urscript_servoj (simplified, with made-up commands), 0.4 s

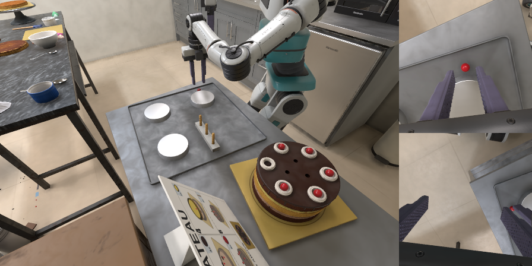R joints 95 16 -79 105 -82 100 -90, 372 -15 218, 0 0 -100, 0 100 0, 128. L joints 62 38 -67 108 -110 100 -6, 427 158 67, 0 0 -100, -94 -34 0, 38. Torso joints 356. Base. Camera 332 985 545, 9 -70 -71, -100 -8 -5
right: servoj([1.6571, 0.2862, -1.3852, 1.8328, -1.4342, 1.7512, -1.5748])
right: rq_move(0)
left: servoj([1.0797, 0.6614, -1.1734, 1.8861, -1.9134, 1.7527, -0.1092])
left: rq_move(179)
set_torso([0.356])
set_base([0.000, 0.000, 0.0000])

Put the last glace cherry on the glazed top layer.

left: servoj([1.0289, 0.6615, -1.2089, 1.8546, -1.9715, 1.6867, -0.1330])
set_base([0.000, 0.000, 0.0002])
